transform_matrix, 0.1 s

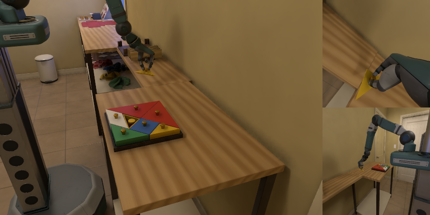R 592 -40 106, -4 -1 -100, 100 -9 -4, 5, tips 15 32 124, 16 60 125, 7 45 62. Base. Camera 254 -1203 532, 30 82 -48, 94 -34 -1
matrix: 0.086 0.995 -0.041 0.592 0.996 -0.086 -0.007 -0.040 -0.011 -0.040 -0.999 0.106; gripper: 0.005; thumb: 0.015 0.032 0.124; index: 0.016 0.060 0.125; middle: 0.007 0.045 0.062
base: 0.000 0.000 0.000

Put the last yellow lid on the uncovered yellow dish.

matrix: 0.207 0.977 -0.043 0.568 0.978 -0.207 0.008 -0.091 -0.001 -0.043 -0.999 0.105; gripper: 0.000; thumb: 0.016 0.042 0.121; index: 0.017 0.051 0.122; middle: 0.007 0.044 0.063
base: 0.000 0.000 -0.001
